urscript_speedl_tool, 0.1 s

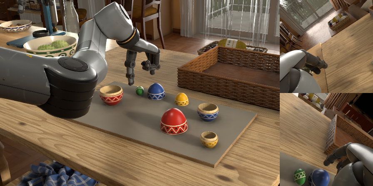R -11 399 1019, 0 100 3, 76 -2 65, 51, tips 17 1 124, 28 94 125, 6 43 75, -13 40 67. L -321 192 1106, 0 100 0, -45 0 -89, 96, tips 17 13 122, 29 -106 123, 6 -107 125, -18 -107 121. Base. Camera 490, -2 41 91, 100 5 0

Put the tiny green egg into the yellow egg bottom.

speedl(in_tool([0.051, 0.018, 0.015, -0.04, -0.05, 0.64]), a=5) # right
rq_move(163) # right
set_thumb([0.000, 0.040, 0.000]) # right
set_index([-0.004, -0.035, 0.001]) # right
set_middle([0.000, 0.000, 0.000]) # right
set_ring([0.000, 0.000, 0.000]) # right
speedl(in_tool([0.000, 0.000, 0.000, 0.00, 0.00, 0.00]), a=5) # left
rq_move(0) # left
set_thumb([0.000, 0.000, 0.000]) # left
set_index([0.000, 0.000, 0.000]) # left
set_middle([0.000, 0.000, 0.000]) # left
set_ring([0.000, 0.000, 0.000]) # left
set_base([0.000, 0.000, 0.00])
